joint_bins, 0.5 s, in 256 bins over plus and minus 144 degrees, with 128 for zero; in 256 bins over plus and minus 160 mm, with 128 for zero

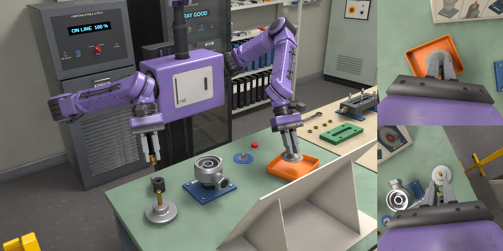R joints 106 83 95 121 43 109 19, 491 -379 177, 46 -15 -88, -30 -95 0, 19. L joints 131 22 42 100 85 42 45, 607 84 83, 52 -16 -84, -29 -96 0, 13. Torso joints 675. Camera 1247 -690 666, -78 45 -44, 53 85 -7

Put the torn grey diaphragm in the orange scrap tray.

128 128 128 128 128 128 128 0 126 127 127 128 126 126 131 1 128
